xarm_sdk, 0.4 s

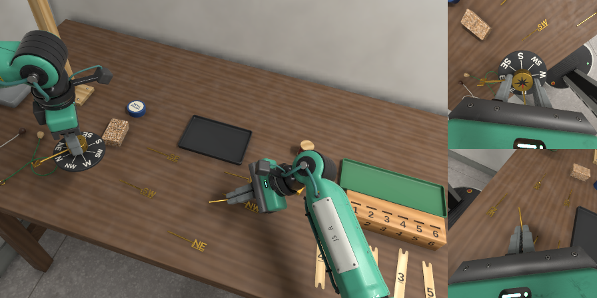R 570 -100 83, -22 69 -69, 79 54 30, 3. L 492 238 204, 0 0 -100, -73 -68 0, 40. Camera 168 -187 782, 59 18 -78, 37 -92 7
right.set_servo_cartesian([570.1, -99.6, 82.7, 156.7, -41.7, 140.7])
right.set_gripper_position(24)
left.set_servo_cartesian([491.6, 238.0, 203.9, -179.9, 0.2, -47.2])
left.set_gripper_position(307)

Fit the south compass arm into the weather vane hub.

right.set_servo_cartesian([578.7, -35.8, 114.3, 136.7, -39.2, 159.7])
right.set_gripper_position(34)
left.set_servo_cartesian([491.4, 238.3, 205.9, -179.9, 0.2, -47.2])
left.set_gripper_position(0)
